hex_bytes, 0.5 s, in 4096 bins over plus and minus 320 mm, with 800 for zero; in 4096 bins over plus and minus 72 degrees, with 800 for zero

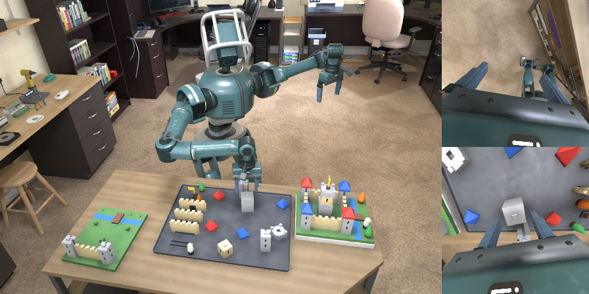R 56 894 986, -1 100 -1, -100 -1 -1, 64. L 459 691 1377, 1 100 0, -84 0 -55, 110. Base. Camera 1006, -3 57 82, 100 5 0

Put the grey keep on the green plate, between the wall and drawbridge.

7F27F98838137F880B6B7800800800800800800000800800800
